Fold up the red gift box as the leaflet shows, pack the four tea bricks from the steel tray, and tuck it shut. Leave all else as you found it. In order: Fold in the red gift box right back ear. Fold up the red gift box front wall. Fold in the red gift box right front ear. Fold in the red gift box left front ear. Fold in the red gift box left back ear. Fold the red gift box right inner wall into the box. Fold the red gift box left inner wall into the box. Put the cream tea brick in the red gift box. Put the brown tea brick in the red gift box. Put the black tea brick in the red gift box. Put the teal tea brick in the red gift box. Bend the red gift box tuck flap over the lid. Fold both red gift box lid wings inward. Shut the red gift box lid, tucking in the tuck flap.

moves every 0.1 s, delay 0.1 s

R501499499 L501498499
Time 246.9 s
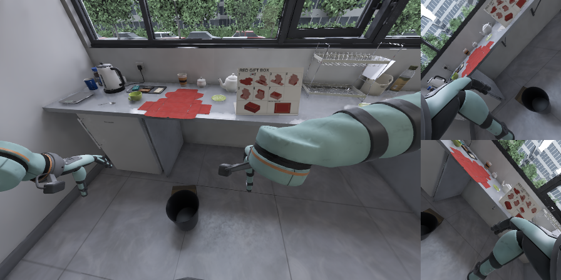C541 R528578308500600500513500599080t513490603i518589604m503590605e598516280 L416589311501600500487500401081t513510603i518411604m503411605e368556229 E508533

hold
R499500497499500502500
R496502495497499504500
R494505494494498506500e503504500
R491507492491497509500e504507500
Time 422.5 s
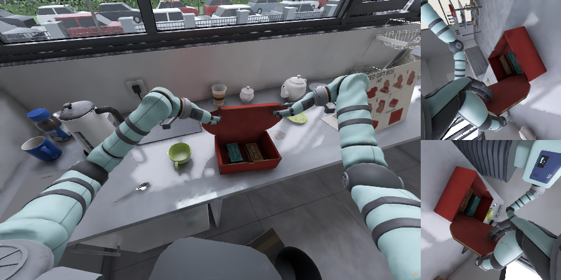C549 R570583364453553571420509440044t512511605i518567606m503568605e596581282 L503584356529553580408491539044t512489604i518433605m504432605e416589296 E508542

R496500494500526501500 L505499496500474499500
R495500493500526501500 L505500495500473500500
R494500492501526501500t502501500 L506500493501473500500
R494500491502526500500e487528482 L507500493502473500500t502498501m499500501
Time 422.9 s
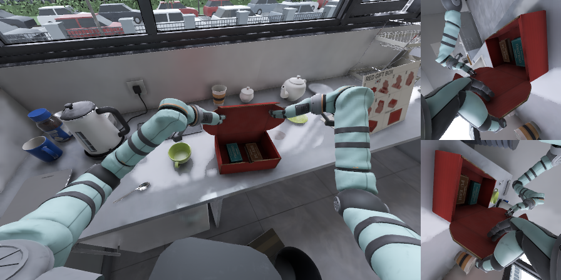C549 R569584362484552584403509476045t511509605i518567606m504568605e594596273 L504584354496553585400491500045t511490604i518433605m504432605e426594296 E508542

R493501490503525500500t503502500e482528483 L508500493503474501500
R491502490504523500500 L510501492505476502500t503497501
R490502488504515500500t504503500 L512501490504484502500
R489502486503506500500t503501500i500497500m500498501 L513501488503494501500t503500500i500502500m500502500
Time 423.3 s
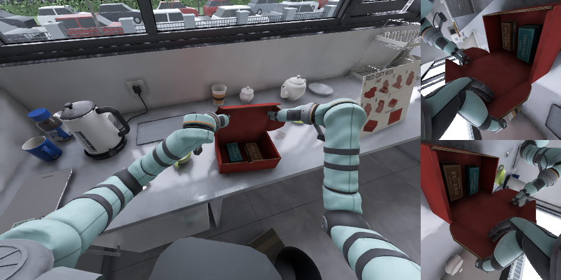C549 R567584358512547587401510508045t511509604i518567606m503567605e587606266 L507584351467548582406491467046t512491605i518433605m503433605e442600295 E508542

R489502486501498500500t502504500m500499500 L513502488501502501500t502497500m500501500
R488503485500493499500t501510499i500494499m500497499 L512503488500507501500t501491499i500505500m500504499
R489503487500491499500t501515499i500492499m500496499 L511503489500508501500t501485498i500508499m500504499
R491502489500491499500t501513499i500494499m500497499 L509503490500508502500t501487499i500506500
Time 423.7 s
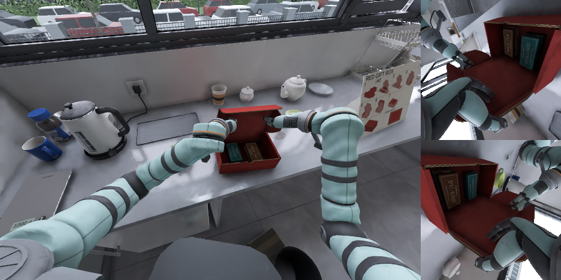C549 R562585352506546588401510502036t512514604i518561605m503565605e588609262 L513585346472546584404490474038t512487604i518437605m503436605e444601294 E508542

R493501491500493499500t502512498i500495499m500497499e501501497 L508502493500507501500t501488498i500505499m500503499
R494501493500494500500t501506499i500499500m500499500e499501498 L506501494500506500500t501495500i500501500m500501500
R497501495500497502500t501507499i500499500 L503501495500503499500t501493499i500502500
R500500497500500503500t501503499i500501500m500501500 L500500497501500497500t501497500i500499500m500499500
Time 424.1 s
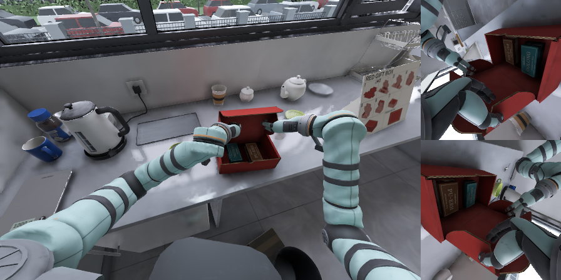C549 R560586349499546589401510494027t512520604i518558605m504562604e589610260 L516587343479546586402490482029t512482604i518441604m503438604e442601294 E508542

R500499498500501504500t501506499i500499500m500499500 L499499498501498496500t501494499i500501500m500501500
R501500498500502504500t501503500i500501500m500501500 L498499498501498496500t501498500i500499500m500499500
R501500498500502504500t501505499i500499500m500499500 L498499498502498495500t501495499i500501500m500501500
R501499498500502505500t501502500i500501500m500501500 L498500498502498495500t501498500i500499500m500499500
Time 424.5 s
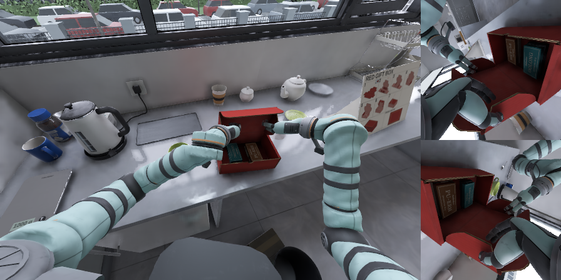C549 R561587348498546589400504496026t512521604i518558604m504563604e588611258 L515587343480546587402497479028t512481604i518442604m503438604e441602292 E508542

R501499499501502505500t501505499i500499500m500499500 L497500498501498496500t502495499i500501500m500501500
R501499499501502504500t501505499i500498500 L497500498501498496500t502495499
R501499498500502504500t502512497i500491498m500492499 L498499498501498496500t502487497i499509498m500508499
R501499498500502504500t502512497 L499499498501498496500m500508499
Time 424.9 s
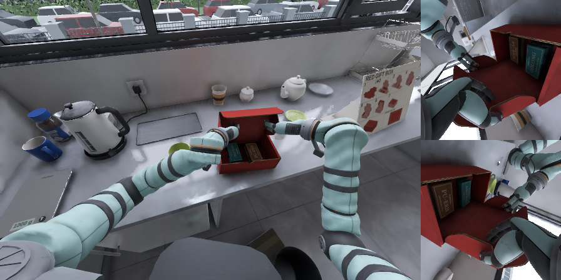C549 R562587348498545589400497499022t512523603i518555604m504561604e586613257 L515587342480546587403503476023t513478603i518444604m503440604e440604290 E508542

Ri500493498m500493499 Lt501489497i500508498m500508499
R499499499500501501500t501509498i500496499m500495500 L499499498501500499500t501491498i500505500m500505500
Ri500497500m500496500 Lt501492498i500504500m500504500
Rt501507498i500497500 Li500504500m500503500
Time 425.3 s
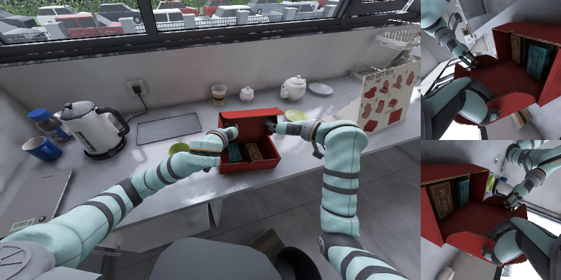C549 R562587348498546589400494501006t513531602i518548602m504553604e585613256 L514587342480545587403506475007t513470602i517452603m503448604e439605290 E508542

Rt501507498i500497500m500497500 Lt501492498i500504499m500504499
Rt501507498i500497499m500497499 Li500504499
Rt501507498i499497499 Lt501493498m500503500
Rt501507498i499496499m500497500 Lt501493498i500503499m500503500
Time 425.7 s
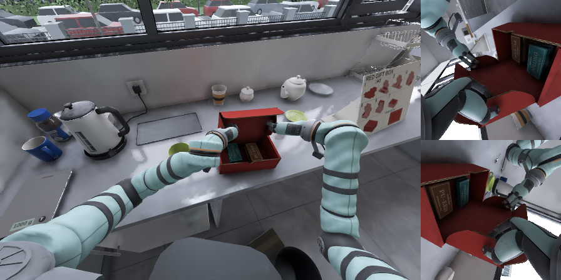C549 R562587348498546589400494501002t513533602i518546602m504549603e585613256 L514587342480545587403506475001t513467602i517455603m503452603e439605290 E508542

R500500496501499500500t501507498 L500500497501501500500t501492497i500504499
R501505490503498500500t501508498 L500505492502503500500m500503500
R501509486504497501500i500495499m500498500e494510484 L500509487504504500500t501491497i500505499
R502511485505497501500t502509497e491511482 L500511486505504500500
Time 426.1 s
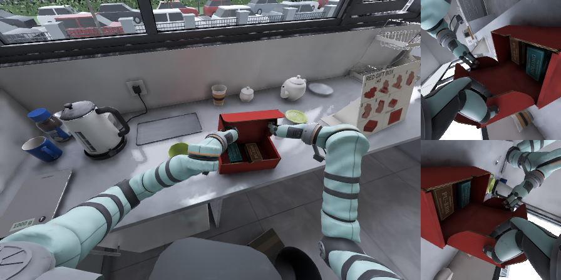C549 R562590345495542591400494498000t512534602i517545603m504547603e584616252 L515590339483542589402507479000t513467602i518455603m503455603e436606288 E508542

R503512486506497500500i500494499m500498500 L499513487506503501500i499506498m500502499
R503513488507497500500t502510497i500493498m500498500 L498514488507503502500t502491497
R503514488507497500500e501508477 L498514488507503502500i499507497m501502499
R503515489507497500500t502511496i500492497m500498499e506506477 L498515489507504502500t502490497
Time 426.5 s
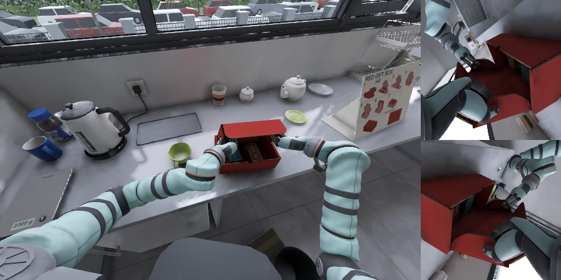C549 R564595340491533594400494493000t512534603i517545604m504546604e583620243 L514595334487533594401506484000t513467602i517456603m503455603e430608284 E508542

R503513492506497499500m500497499 L498513492506503502500
R501507496503498499500i500491497 L499506496m500502500
Rt503512496
Rm500498500
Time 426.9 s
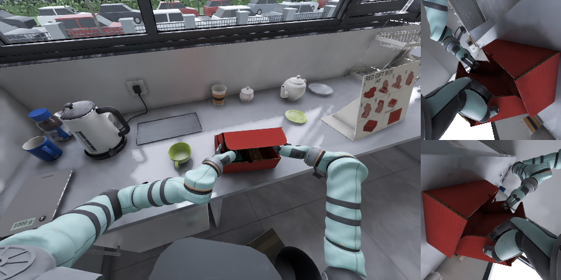C549 R565599338488527596401495489000t512533603i518544605m503545604e583621238 L514599332489527596401505487000t513467603i517456603m504455604e427608283 E508542

Ri499492496
hold
Lt501493498i500504499
Lt500499500i500501500m500501500
Lt500501500i500499500m500499500
Lt500501500i500498500m500498500
Lt500502500i500497500m500497500
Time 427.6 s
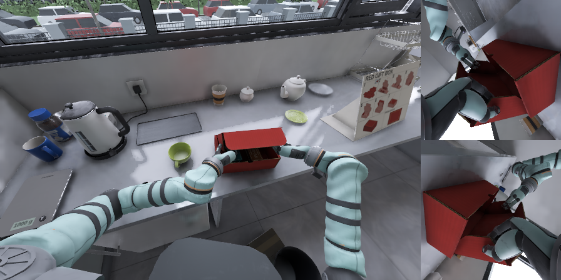C549 R565599338488527596401495489000t512534603i518544604m503545604e583621238 L514599332489527596401505487002t512469603i517455604m504455604e427608283 E508542

Lt500502500i500497500m500496500
Lt500507500i500493501m500492501
Lt501508500i501493501m500492501
Lt501508500i501493501m500493501
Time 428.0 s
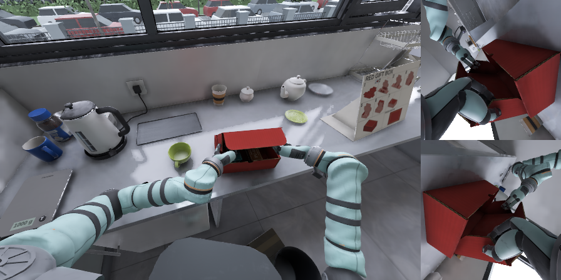C549 R565599338488527595401495489000t512534603i518544604m503545604e583621238 L514599332489528596401505487015t512475604i517448604m504447605e427608283 E508542

Lt501506501
Rt504513494m500499499 L500500496t500501501i500497501
L500501487
L502502480500501500500t500502500i500494500m500495500
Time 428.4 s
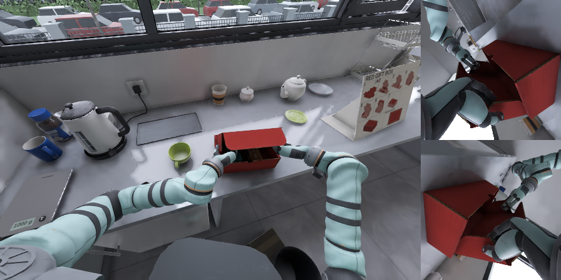C549 R565599338488527595401495489000t512534603i518545604m503545604e583621238 L514599329489528595401505487023t513480605i517444605m504444605e427610281 E508542

L505503479500504500500t500509500i500489500m500489500
L511504479498508500500t500503500i500496500m500496500
L519505478494515500500t500506500i500494500m500494500
L525504478489519499500t500509500i500492500m500492500
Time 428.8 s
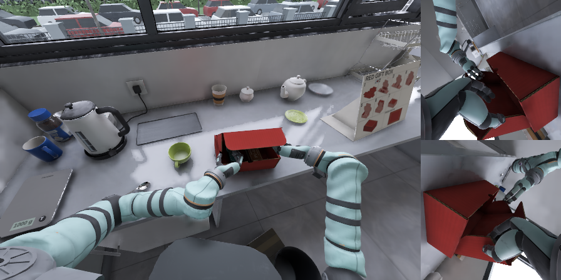C549 R565599338488527595401495489000t512534603i518545604m503546604e583621238 L520602320502531595400505500035t513484605i517437606m504437605e427610280 E508542

L529500479484517498500t500514500i500487500m500486500e510488519
L531492482481511496500m500489500e525492517
L531483486478502495500t500507500e541500508
L527477490477494495500e551501504
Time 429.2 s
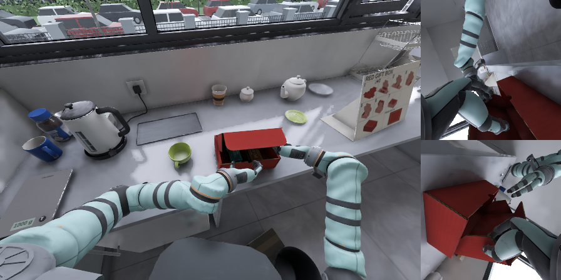C549 R565599338488527595401495489000t513534603i518545604m503546604e583621238 L534600312518556581402513513060t513497605i517424606m504424605e438608286 E508542

L522475494478488495500e551494507
Rt504512496i499490496m500499501 L518474498478485496500e548486512
L514473501478485497500e543480513
L509474504479486498500e536477514
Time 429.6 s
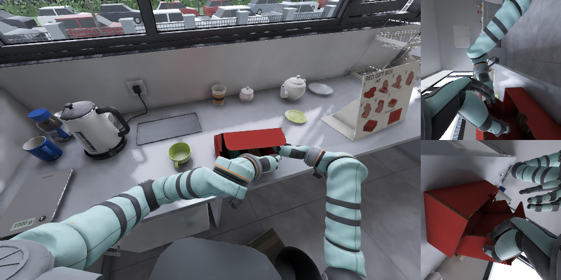C549 R565599338488527595401495489000t513534603i518544604m503546605e583621238 L542590310507580560403519487062t513498605i517424606m504424605e460603290 E508542

L503474508479486498500e527474516
L497474512479485499500e519470519
L493474514479484499500e511466522
L491475516481483499500e502462525
